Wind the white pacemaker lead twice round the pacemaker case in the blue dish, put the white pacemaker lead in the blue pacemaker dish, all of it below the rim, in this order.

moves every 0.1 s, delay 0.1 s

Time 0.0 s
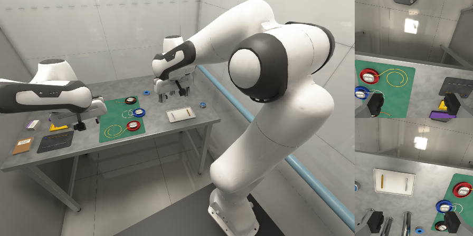C542 R495616425500600500412500453080e553526328 L401620371500600500412500453080e399529258

hold
R498501501500497500500 L499501503500503500500
R496502502500492500500 L497503508500507500500
R492505504500485500500 L495507516500513500500
R488508506500477500497 L493510523500520500500
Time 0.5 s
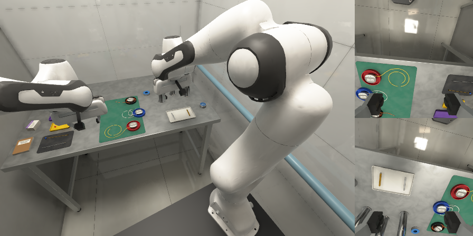C542 R494617426500600500419500442080e552526330 L400622375500600500407500463080e399530262

R483510509500468500500 L492512527500523500500
R480513511500461500495 L491512529500524500500
R478514513500456500500 L491512529500525500500
R476515513500454500500 L491512529501525500500
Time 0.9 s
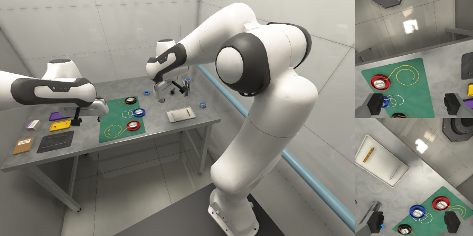C542 R485623431500600500465500406075e546528338 L396627387500600499400500501080e396536274

R475514513500453501500 L491512529501525500500
R475514513501453501496 L491511529501525500500
R476515514501453500500 L490512529500524500500
R476515512500453500500 L491512529500524500500
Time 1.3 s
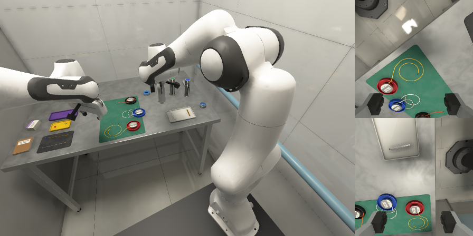C542 R474629436501600500539500408071e539533347 L392632400500600499408500540080e393544286

R476515513500453501500 L492512529501524500500
R477515513500453501497 L492512528501524500500
R476515513501453500500 L493510523501520500500
R476515514501453500500 L495507517501513500500
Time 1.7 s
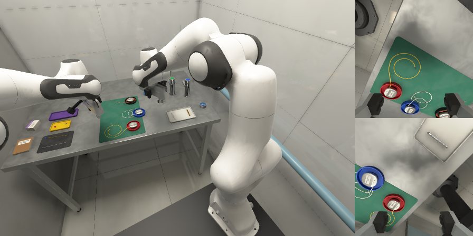C542 R464635441500600500587499450068e534537354 L388637411500600499426500568080e391552294

R476515513500453501500 L497503509501507500500
R476515513500453501496
R475518513500453500500
R473520514500453500500 L500500500
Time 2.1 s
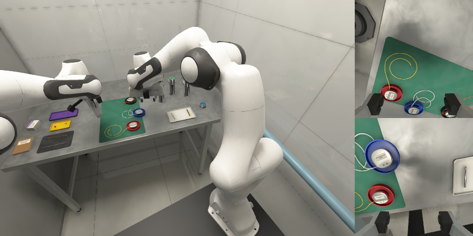C542 R453642447500600500597500523064e529545364 L387638414500600500433500574080e389556298

R472526516500455501500
R471532516500457501500
R473533515500463501500
R477529513501472501500
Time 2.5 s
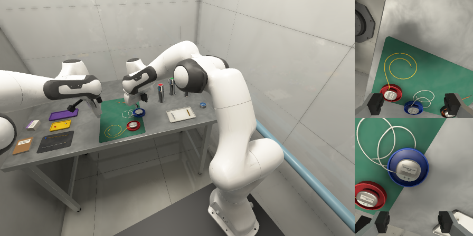C542 R439656454500600499554501584064e521563378 L387638414500600500433500574080e389556298

R483521509501481501500 L501500500
R488515505501487500500
R494508503501493500500
R498503501
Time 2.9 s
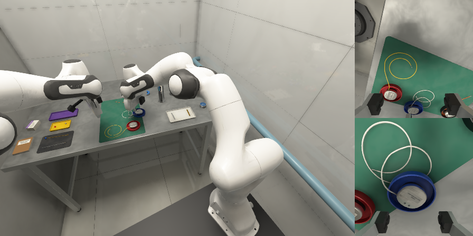C542 R433663457500600500535500594064e518571381 L387638414500600500433500574080e389556298

hold
hold
R500501500
R500504499
R500509498
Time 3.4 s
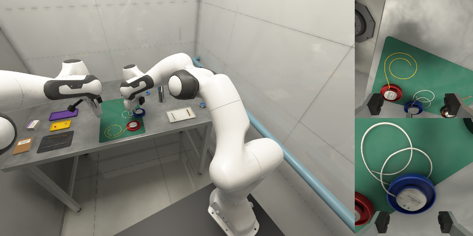C542 R433663457500600500534500594064e518572382 L387638414500600500433500574080e389556298

R500515498
R500519498
R500516498
R499510500
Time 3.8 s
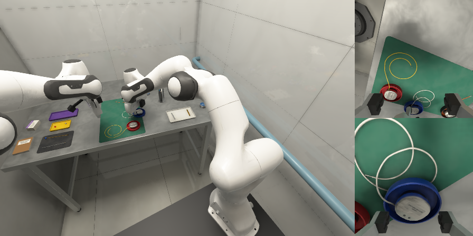C542 R433669456500600500534500594064e517574383 L387638414500600500433500574080e389556298

R500504501500500500497
hold
hold
hold
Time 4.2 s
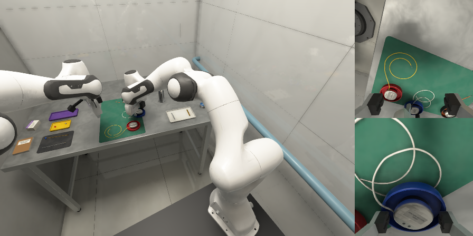C542 R433671456500600500534500594063e517575383 L387638414500600500433500574080e389556298

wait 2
R501501500
R501500500500500500476
hold
R501500501
hold
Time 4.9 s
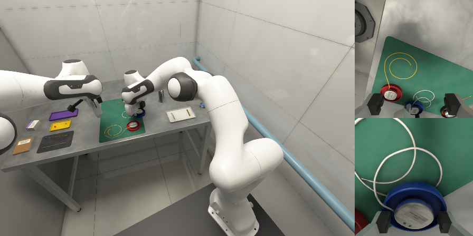C542 R433671456500600500534501594061e517575383 L387638414500600500433500574080e389556298

R500500500
R500500500
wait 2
R500496500
R500492500
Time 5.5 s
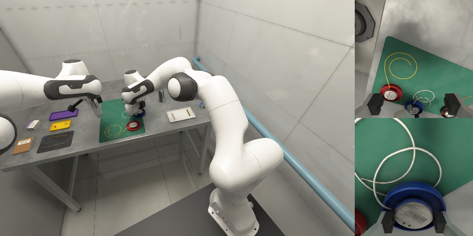C542 R433671456500600500534500594050e517575383 L387638414500600500433500574080e389556298

R498486501
R496481501
R495479502
R494481502
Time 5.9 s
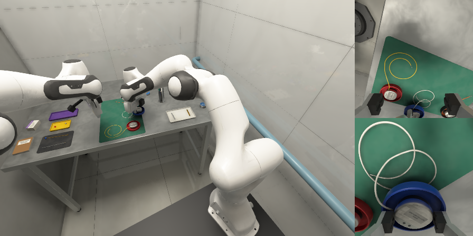C542 R432664457500600500534500594050e517573382 L387638414500600500433500574080e389556298

R495486501
R497491501
R499494501
hold
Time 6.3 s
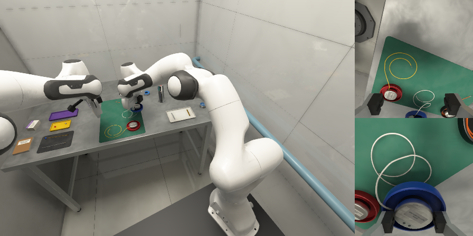C542 R431660457500600500534500594050e517572381 L387638414500600500433500574080e389556298

hold
R504497500500503500500
R509495501500507500500 L500500501500501500496
R515492502500512500500 L503502504500504500500
R519491502500516500500 L507506508500509500484
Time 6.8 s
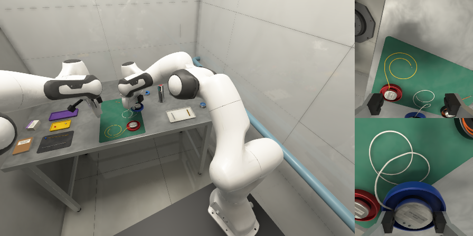C542 R433658457500600500541500591050e519569381 L387638415500600500434500575080e389557299

R522489502500517500500 L512511513500516500500
R522489502500517500500 L517514520501521500470
R521489502500517500500 L521518525503526500500
R520490501500516499500e506485492 L522520528504530501485
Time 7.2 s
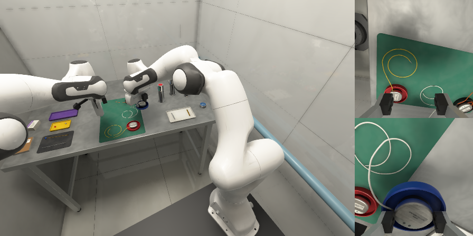C542 R443654458499600500564500577050e524562378 L393643422500600501457499590050e390567305

R517491501500512499500e504488493 L523520528506531501500
R510494501500508500500e503493496 L524521528507530501489
R505497500500504500500 L523523527508528502500
L522525526508525503500
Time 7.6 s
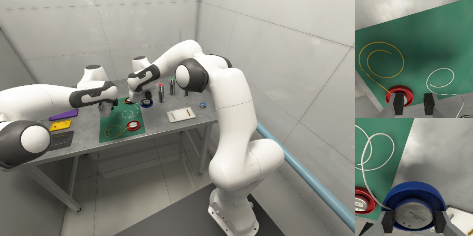C542 R449652459500600500576500565050e525558376 L403652435500600509503491600024e394582313

R500499500 L519525522507519502500
L516524517506512501500
L510519511505507501500
L507512508504504501497
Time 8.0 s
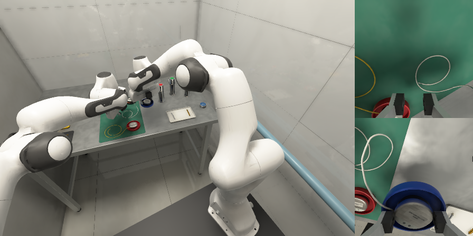C542 R449651459500600500576500565050e525558376 L410662443501599517528483595024e398594316

L503505504503502500497
L501502501501501500497
L499499500500500500497
L501500500500500500497
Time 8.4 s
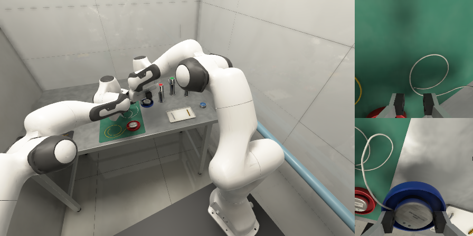C542 R449651459500600500576500565050e525558376 L412665445501598521533480592022e399598316

hold
hold
hold
R500495499
R500489499 L500500500501499499500
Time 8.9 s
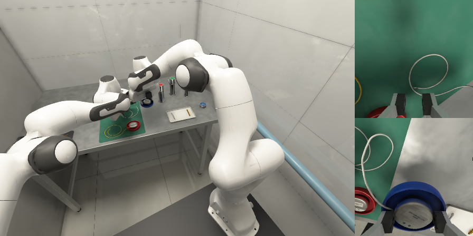C542 R449651459500600500576500565050e525558376 L412665445501598521533480592021e399598316

R499481500 L501500500504494497500
R498476500 L503499500505487495503
R498471499 L506497499500479491500
R498468499 L508496498493473487500
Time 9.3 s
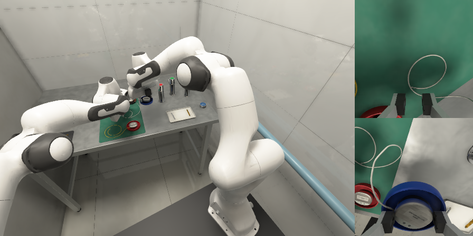C542 R449645459500600500576500565050e526556375 L413665445503597525522475594021e397593316

R498470499 L510498499491469484500
R498474499 L514499500493468482500
R499481500 L518500501496468484500
R499487500 L519501502499470486500
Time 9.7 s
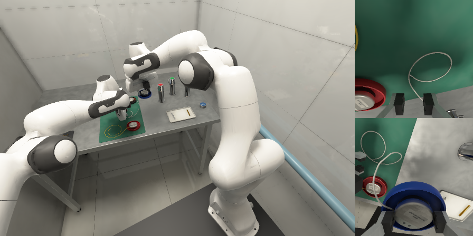C542 R448632458500600501576500565050e527552372 L417664445516597520472485595024e398597316

R500494499 L519502502500478490500
L512501501500486495500
R500499500 L506501501500493498500
hold
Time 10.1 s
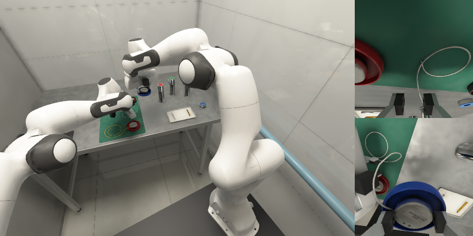C542 R448629458500600500576500565050e527551371 L425665445522594526438493578024e400595316

hold
R500499500 L500500499
hold
hold
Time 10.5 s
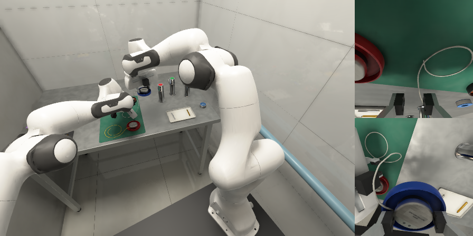C542 R448629458500600500576500565050e527552371 L425665446522594526437493577024e400595316

L500503503504500499497
L500508505507501498494
L500514506503501499500
L501515507498500499493
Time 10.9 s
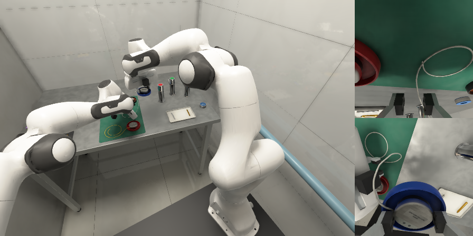C542 R448629458500600500576500565050e527552371 L425666447524592531437490577024e399595316

L503514505
L501509503
L502504501
hold
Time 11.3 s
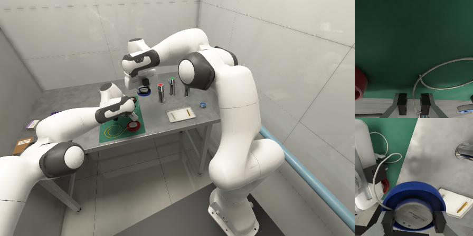C542 R448629458500600500576500565050e527552371 L425672449525592529437492577017e402606317

hold
L499499501501500500483
hold
hold
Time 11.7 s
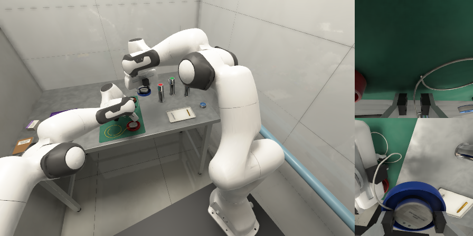C542 R448629458500600500576500565050e527552371 L425672449524592530437492577017e402606317

hold
hold
hold
hold
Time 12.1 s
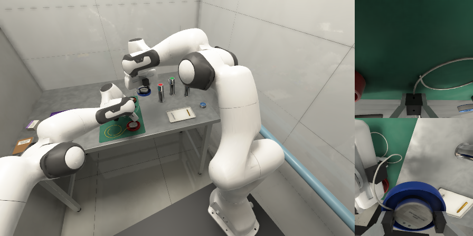C542 R448629458500600500576500565050e527552371 L425672449524592530437492577000e402606317

hold
hold
hold
R499500500500507500500 L499500499
R499502500500515500500 L497499498
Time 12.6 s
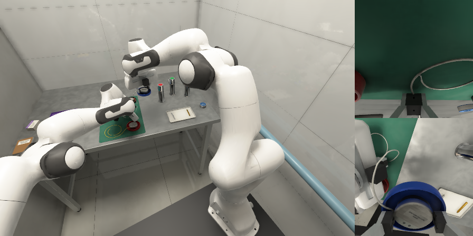C542 R448629458500600500577500563050e527552371 L425672449524592530437492577000e401605317

R498504500500524500500 L495497498500499501500
R497506500500533500500 L494496498498499501500
R496508499500538500500 L494495498497500501500
R496508500500540500500 L492497497497499501500
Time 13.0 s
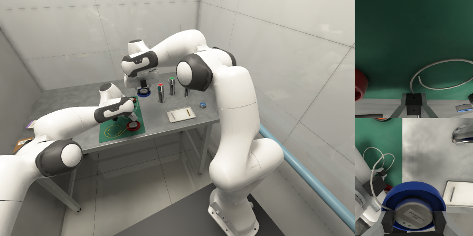C542 R446632458500600500597500524050e525553371 L423671448523593529437492577000e400603317

R497508500500541500500 L493496497497499501500
R497507500501541500500 L492496498497500501500
R496507500501541500500 L492497498497502502500
R495506499500541500500 L493498497498504502500
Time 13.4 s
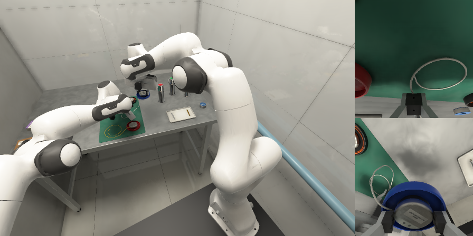C542 R445635458500600500595500468050e522554370 L420670447522594525436494577000e399602317

R495505499500541500500 L495499498499505502500
R495505499500541500500 L495499498500505503500
R494504499500541500500 L495500498500506503500
R495504499500541500500 L494499498499506503500
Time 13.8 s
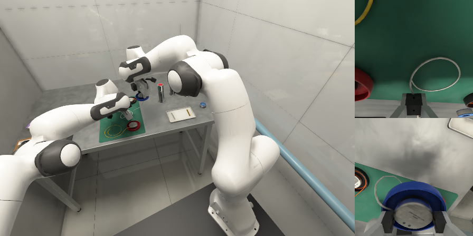C542 R443638458500600500555500417050e519555370 L418669446520595522442494581000e399603317

R495504499501541500500e488504494 L493500498499506503500
R495505499500541500500 L494500498499507503500
R494505499500541499500 L492499496499508503500
R495505501500542499500 L491500495499510503500
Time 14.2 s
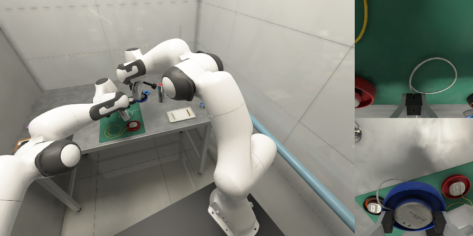C542 R440641457500600500485500401050e513558367 L414669445518597518453492588000e398603317

R495505499500542500500 L488499495499512504500
R495504500501541500500 L487501494498513504500
R495504500500541500500 L486501493498513504500
R494505500500541500500 L484500493499513504500
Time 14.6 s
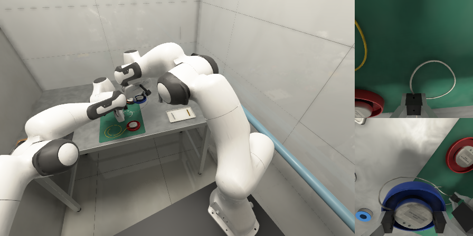C542 R439643457500600500433500426050e510560366 L410669443516598513468492594000e397603317

R495508500500542500500 L484500492498513504500
R493510499500542500500 L482499491497512505500
R491515498500541500500 L476501489497509507500
R488521497500541500500 L471501487497506508500
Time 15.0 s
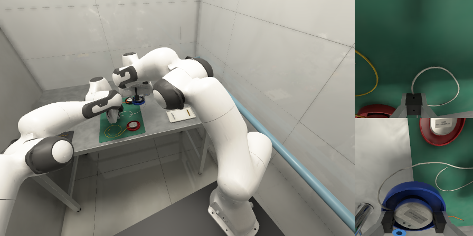C542 R435648457500600500400500492050e505564365 L401669438510599507490494599000e393597316

R488523497500539500500 L471500487497505508500
R489520497501535500500 L474501488497504507500
R492514497501527500500 L480500491497503506500
R495509498500517500500 L487500494498502504500
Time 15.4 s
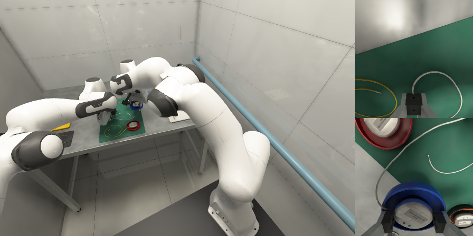C542 R430657455500600500412500548050e500571364 L389670433499600502498498600000e389591315

R498504500500508500500 L496500497
L498500498
R500499500500501500500
hold
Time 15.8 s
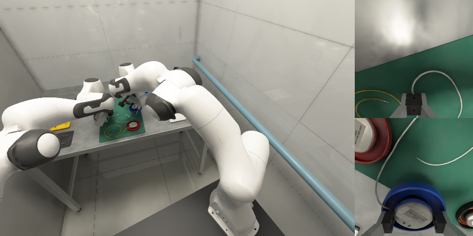C542 R429659455500600500418500558050e499572364 L387670431497600501500499600000e389589314

hold
hold
hold
R500501500 L496499499499498500500
R500505500 L491499497499494500500
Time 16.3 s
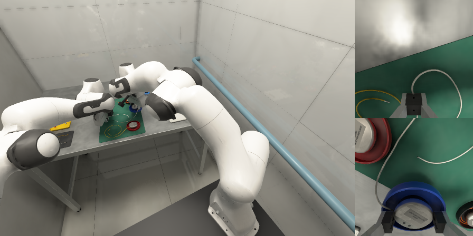C542 R429660455500600500419500558050e499572364 L387670431497600501499499600000e389589314

R499510500 L485498494500490499500
R497512499 L481497492500488498500
R494514497 L479498492500487498500
R492515496 L481500493500488498500
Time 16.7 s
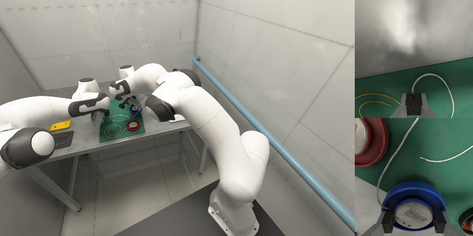C542 R429664455501600500419500558050e498575365 L380669428498600500483500599000e385585312

R493514496 L486501494500492499500
R495510498 L490501496500496499500
R498505499 L495502497
R499503500 L496502498
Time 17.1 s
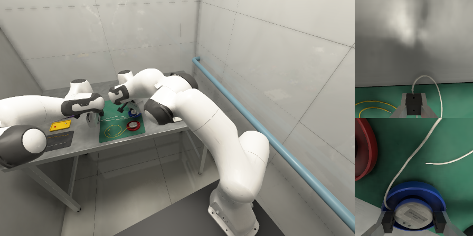C542 R426670454501600500419500558050e496578366 L375669426500600500473500596000e383583311

R500501500 L499501499
R500501500 L499501499
R500501500 L498501499
R500501500
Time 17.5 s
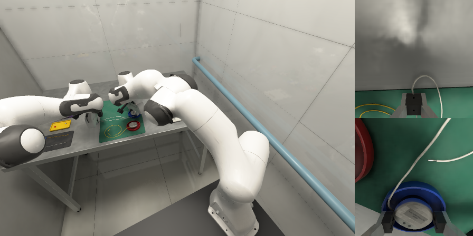C542 R426671454500600500419500558050e496579366 L373670425500600500473500596000e382583311

L499500500
hold
L500501500
hold
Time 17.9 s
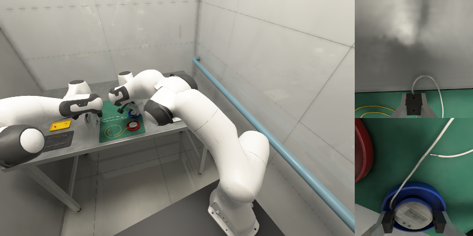C542 R426671454500600501419500558050e496579366 L373670425500600500473500596000e382583311

hold
hold
hold
L499500499
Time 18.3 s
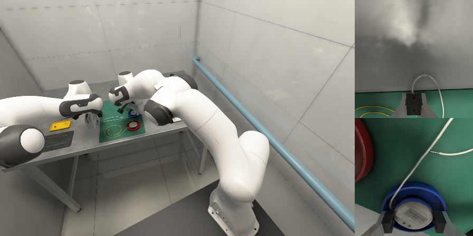C542 R426671454500600501419500558050e496579366 L373670425500600500473500596000e382583311

R500500500 L497501499
L497501499
L497501499500499500500
L498501500
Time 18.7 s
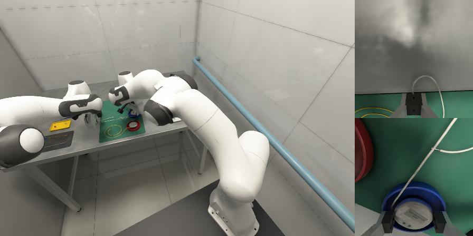C542 R426671454500600501419500558050e496579366 L372670425500600500473500596000e382583311

L498501500
hold
hold
R501499500499500500500
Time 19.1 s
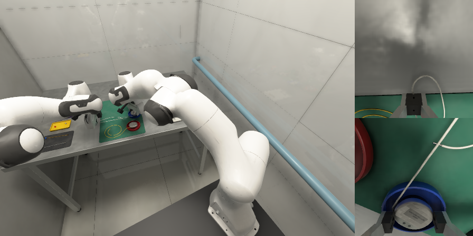C542 R426671454500600501419500559050e496579366 L372671425500600500472500596000e381583311

hold
R501500501500500500500
hold
R500499501 L499500500
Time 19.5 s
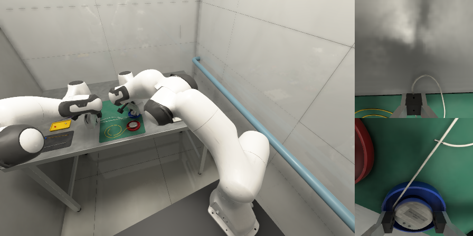C542 R426671453500600500419500559050e497579366 L372671425500600500472500596000e381583311

hold
hold
hold
hold
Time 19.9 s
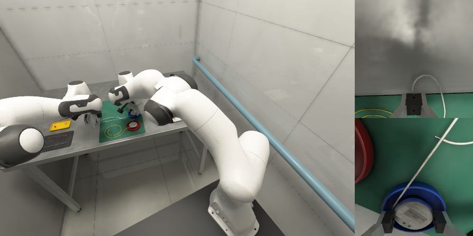C542 R426671453500600500419500559050e496579366 L372671425500600500472500596000e381583311

hold
hold
hold
hold
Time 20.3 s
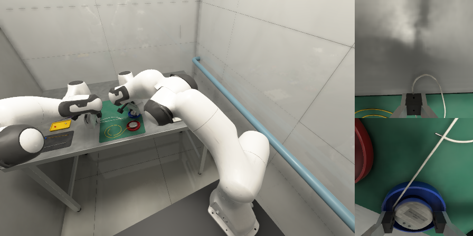C542 R426671453500600500419500559050e496579366 L372671425500600500472500596000e381583311

hold
hold
hold
hold
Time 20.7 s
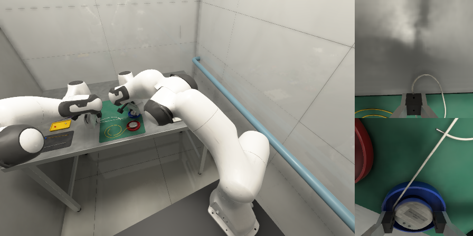C542 R426671453500600500419500559050e496579366 L372671425500600500472500596000e381583311

hold
hold
hold
hold
